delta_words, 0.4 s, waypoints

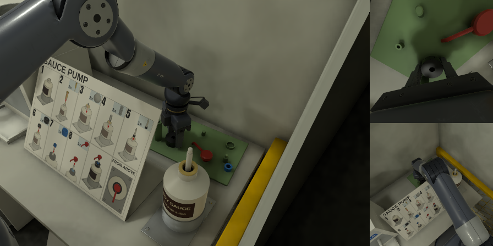R 6 587 591, 0 100 0, 46 0 -89, 51. Base. Camera 613, 4 66 75, 100 -7 0

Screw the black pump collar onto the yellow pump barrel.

R right 28 up 127 near 70 cw 5 close 3 B500500500
